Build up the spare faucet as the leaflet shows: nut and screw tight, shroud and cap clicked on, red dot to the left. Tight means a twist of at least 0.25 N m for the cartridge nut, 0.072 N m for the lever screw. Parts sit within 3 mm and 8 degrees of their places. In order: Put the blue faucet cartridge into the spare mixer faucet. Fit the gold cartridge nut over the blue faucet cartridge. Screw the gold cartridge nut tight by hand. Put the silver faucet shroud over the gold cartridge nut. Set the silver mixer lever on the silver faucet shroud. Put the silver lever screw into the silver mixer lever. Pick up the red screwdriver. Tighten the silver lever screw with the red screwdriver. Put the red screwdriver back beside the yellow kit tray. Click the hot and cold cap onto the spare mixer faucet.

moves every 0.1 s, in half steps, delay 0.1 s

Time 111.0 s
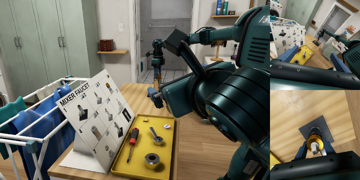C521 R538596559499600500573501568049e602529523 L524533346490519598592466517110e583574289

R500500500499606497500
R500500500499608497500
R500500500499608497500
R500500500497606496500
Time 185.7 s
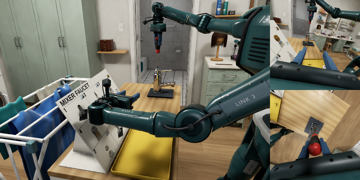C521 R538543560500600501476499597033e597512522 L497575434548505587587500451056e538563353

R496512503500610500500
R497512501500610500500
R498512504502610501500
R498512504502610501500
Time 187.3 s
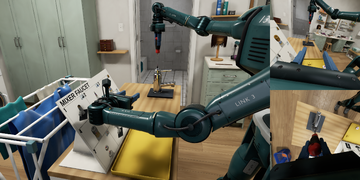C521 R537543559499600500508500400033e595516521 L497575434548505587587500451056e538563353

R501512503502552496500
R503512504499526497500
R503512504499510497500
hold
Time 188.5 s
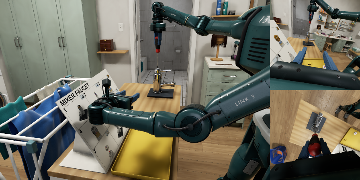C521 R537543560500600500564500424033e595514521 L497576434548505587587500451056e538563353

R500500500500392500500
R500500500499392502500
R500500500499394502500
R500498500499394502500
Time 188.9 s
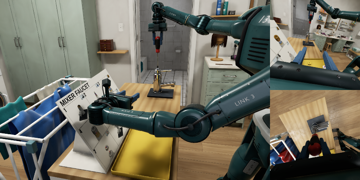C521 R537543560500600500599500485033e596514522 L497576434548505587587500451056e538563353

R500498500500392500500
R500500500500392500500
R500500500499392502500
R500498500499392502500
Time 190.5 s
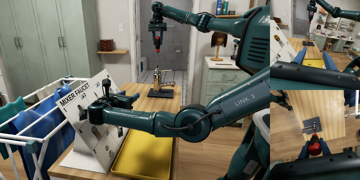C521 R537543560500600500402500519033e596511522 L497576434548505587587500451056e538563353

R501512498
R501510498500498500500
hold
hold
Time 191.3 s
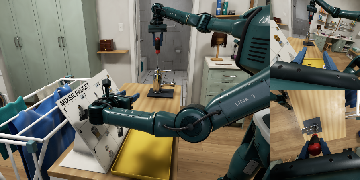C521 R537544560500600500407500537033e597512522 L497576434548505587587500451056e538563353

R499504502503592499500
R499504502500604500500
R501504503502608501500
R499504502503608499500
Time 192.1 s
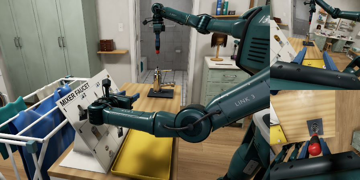C521 R537544559500600500539500592033e597513522 L497576434548505587587500451056e538563353

R501504503503608499500
R501504503503608499500
R501506503501608498500
R501506503501608498500
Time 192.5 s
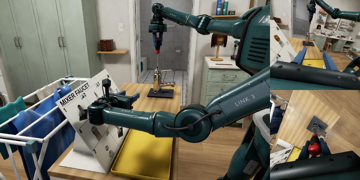C521 R537544560500600499597501525033e596514522 L497576434548505587587500451056e538563353

R499506502501610498500
R501506503501610498500
R499506502501608498500
R499506502502608496500
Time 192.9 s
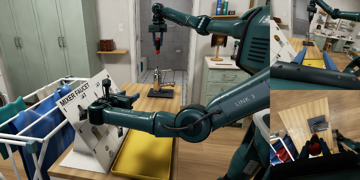C521 R537544560499600500589500454033e596515522 L497576434548505587587500451056e538563353

R499506502502608496500
R502506501501608498500
R502506501501610498500
R501506503501604498500
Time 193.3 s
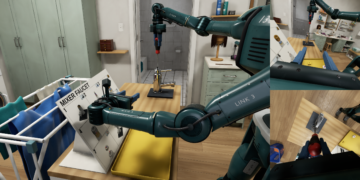C521 R537544560499600500526500403033e596516522 L497576434548505587587500451056e538563353

R499506502501580498500
R500506500501550498500
R502506501500524500500
hold
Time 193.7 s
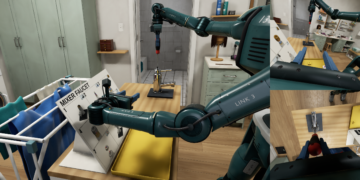C521 R537544560499600500484500401033e596516522 L497576434548505587587500451056e538563353

hold
R499506502
hold
R499504502
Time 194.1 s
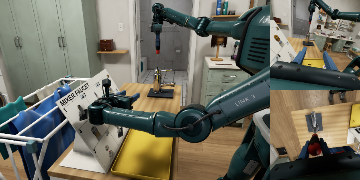C521 R537544560499600500484500401033e596516521 L497576434548505587587500451056e538563353

R500498500
R500490500501494498500
R500488500500456500500
R500494500500414500500
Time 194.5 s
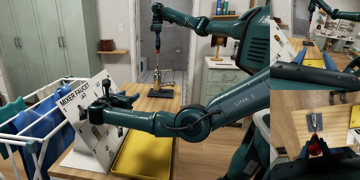C521 R537543560500600500499500400033e595515521 L497576434549505587587500451056e538563353

R500498500500396500500
R500500500499392502500
R500500500499392502500
R500498500499394502500
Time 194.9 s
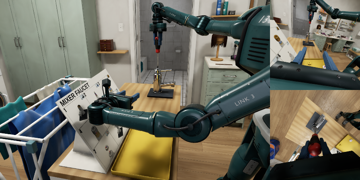C521 R537543560500600500579500438033e596514521 L497576434548505587587500451056e538563353

R500498500500394500500
R500498500500392500500
R500500500499392502500
R500500500499394502500
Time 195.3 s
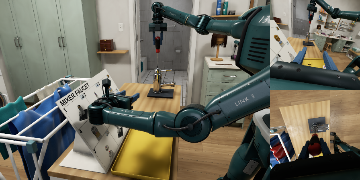C521 R537543560500600500600500506033e596513522 L497576434548505587587500451056e538563353

R500498500499394502500
R500498500500392500500
R500500500500392500500
R500500500499392502500
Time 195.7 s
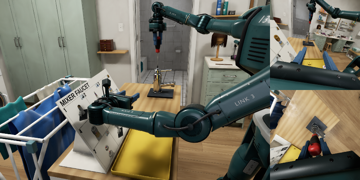C521 R537543560500600500555500583033e596513522 L497576434548505587587500451056e538563353

R500500500499394502500
R500500500500394500500
R500498500500392500500
R500498500497392501500
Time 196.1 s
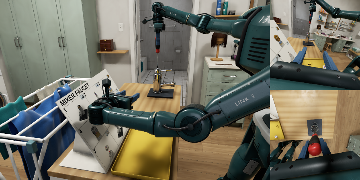C521 R537543560500600500475500597033e597512522 L497576434548505587587500451056e538563353

R500500500497394501500
R500500500500394500500
R500498500500392500500
R500498500499398502500
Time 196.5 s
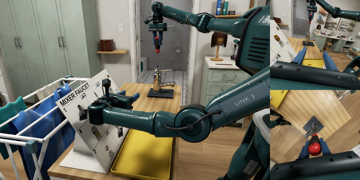C521 R537543560500600500418500557033e597511522 L497576434548505587587500451056e538563353

R500500500499422502500
R500502500500452500500
R500506500500476500500
R500512500
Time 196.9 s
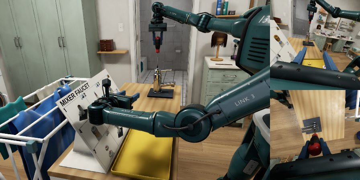C521 R537544560500600500402500518033e597511522 L497576434548505587587500451056e538563353

hold
hold
hold
hold
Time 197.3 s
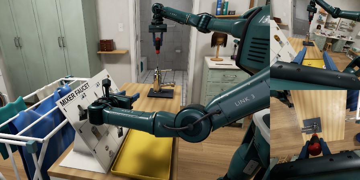C521 R537544560500600499402500518033e597512522 L497576434548505587587500451056e538563353

R500502500502510501500
R499504502503524499500
R499504502501550498500
R499504502501574498500
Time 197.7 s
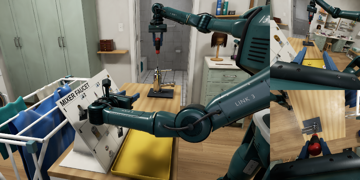C521 R537544560500600500411500545033e597512522 L497576434548505587587500451056e538563353

R499504502502592501500
R501504503502604501500
R499504502501608498500
R499504502501608498500
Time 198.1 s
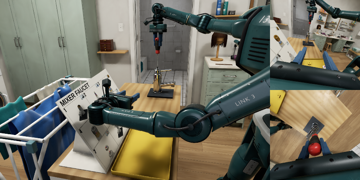C521 R537544560500600499458501591033e597512522 L497576434548505587587500451056e538563353

R499504502503608499500
R501504503503608499500
R499504502503608499500
R499504502503610499500
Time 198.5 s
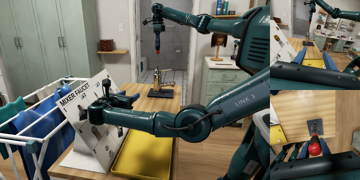C521 R537544560500600499538500592033e597513522 L497576434548505587587500451056e538563353

R501506503503610499500
R501506503503604499500
R501506503501578498500
R499500502500462500500
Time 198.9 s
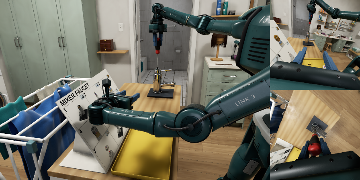C521 R537544560500600500587500549033e596514522 L497576434548505587587500451056e538563353

hold
R500500500500480500500
hold
hold
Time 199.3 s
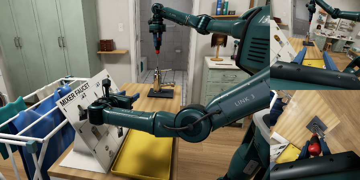C521 R537544560500600500574500568033e597514522 L497576434549505587587500451056e538563353

R500504500500502500500
R500506500500508500500
R499506502500526500500
R499508502500544500500
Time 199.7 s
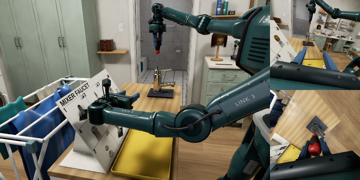C521 R537544559500600500582500557033e597514522 L497575434548505587587500451056e538563353

R499508502500548500500
R499508502500542500500
R499508502500526500500
hold
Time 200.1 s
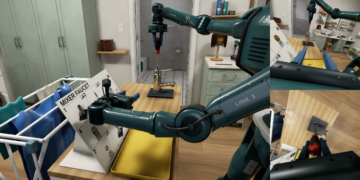C521 R537544559500600500593500536033e597514522 L497576434548505587587500451056e538563353

hold
R497490496499500502500
R494478485500492504500
R483482452500472513500
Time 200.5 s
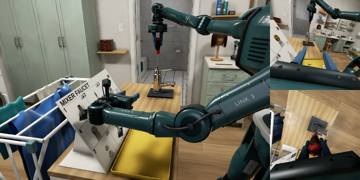C521 R536543558499600500592501539033e597514522 L497576434549505587587500451056e538564353

R472500417500454521500
R468516400501442523500
R465522392500438525500
R465522388498438524500
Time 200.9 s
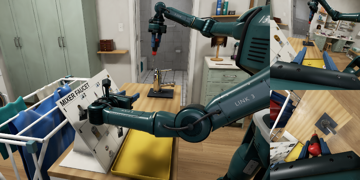C521 R529545537482598498568514572033e607519525 L497576434549505587587500451056e538563353

R465522385498440524500
R466524386501442523500
R467528389501446523500
R466530391499448522500
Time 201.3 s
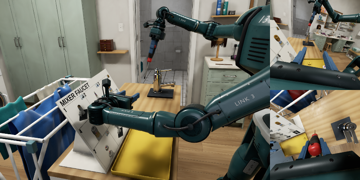C521 R522550512468594488527521594033e609524525 L497576434549505587587500451056e538563353

R469530394499446522500
R470530400501442523500
R473530403500438525500e483518493
R475532404499434527500
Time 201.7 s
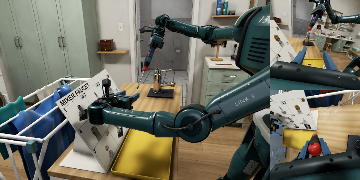C521 R514558487461587470474521594033e606528524 L497576434549505587587500451056e538563353

R476532403501434528500
R474536397501434528500
R474536397502436526500
R476536405501440523500
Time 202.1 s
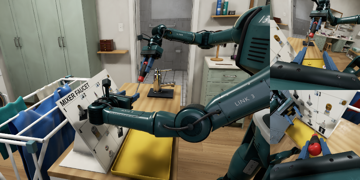C521 R509565467463581454433511573033e597536519 L497576434548505587587500451056e538563353

R481532417500448521500
R488522439500464516500
R491514461500478512500
R496506482499488506500
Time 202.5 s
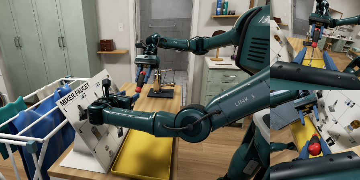C521 R506571453469576444413500549033e590541514 L497576434548505587587500451056e538563353

R499502493
R499500497500498500500
hold
hold
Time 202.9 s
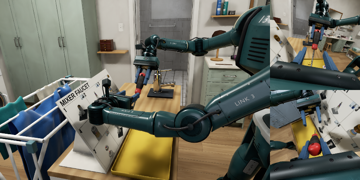C521 R505571452469576443412500548033e589542514 L497576434548505587587500451056e538563353

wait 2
L512502520
L524502540498498499500
L528504549
L524502547
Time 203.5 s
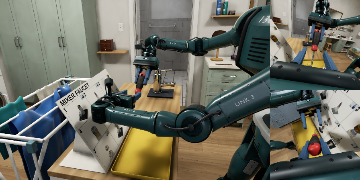C521 R506571452469576443412500548033e589542514 L501576441548506588588500452056e540566356

L523504542
L519502536
L512500520
L503500506
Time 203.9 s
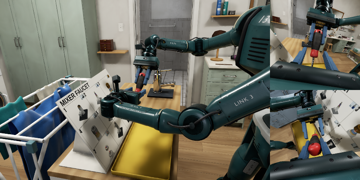C521 R506571452469576443412500548033e589542514 L506576449548506588588500452056e542566360

hold
L498500499500500500460
L500500500500500500460
L500500500500500500460
